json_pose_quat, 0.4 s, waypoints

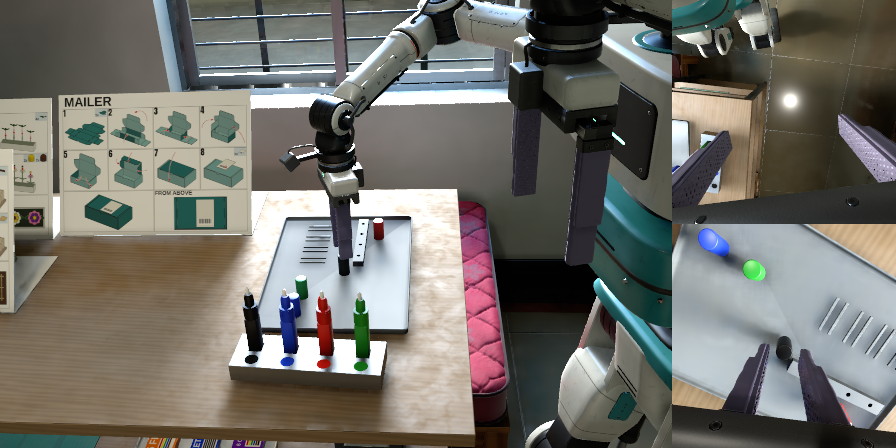R 450 -352 845, -1 0 -100, 8 -100 0, 35. L 310 208 1200, 0 0 -100, 0 100 0, 128. Base. Camera 599 831 1591, -10 -86 -51, -99 16 -7
{"right": {"position": [0.450, -0.352, 0.845], "rotation": [0.001, -0.999, -0.038, 0.004], "gripper": 0.035}, "left": {"position": [0.310, 0.208, 1.200], "rotation": [0.000, -0.001, 1.000, 0.000], "gripper": 0.128}, "base": [0.000, 0.000, 0.000]}

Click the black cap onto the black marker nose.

{"right": {"position": [0.451, -0.352, 0.812], "rotation": [0.001, -0.999, -0.038, -0.001]}, "left": {"position": [0.310, 0.207, 1.200]}}
